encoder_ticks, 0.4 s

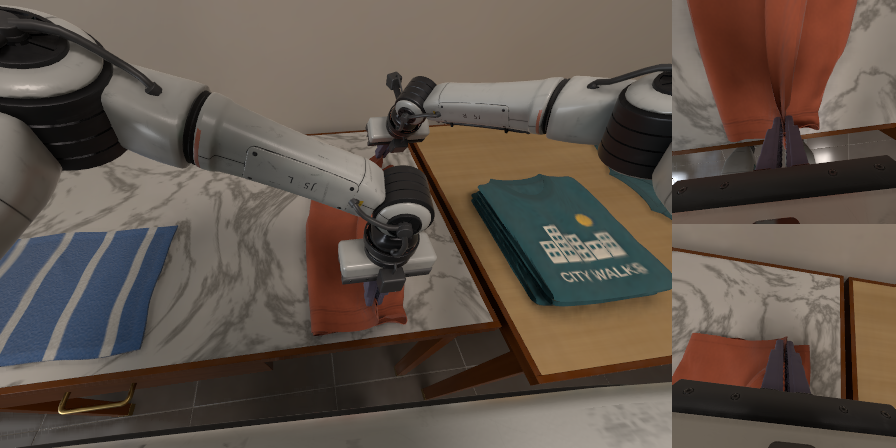R joints 92 23 -113 62 -104 46 48, 727 -184 244, 56 2 -83, 4 -100 0, 4. L joints 100 -7 -111 95 -81 67 101, 327 -93 221, -1 0 -100, 4 -100 0, 6. Torso joints 367. Base. Head -5 52. Camera 145 -7 684, 61 -5 -79, -9 -100 0
3096,2311,766,2757,870,2570,2600,4,3190,1966,783,3133,1130,2810,3196,6,367,0,0,2048,1990,2639

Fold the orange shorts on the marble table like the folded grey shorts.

3048,2318,760,2726,849,2521,2589,3,3158,1926,766,3082,1116,2797,3192,6,367,0,0,2048,1989,2639
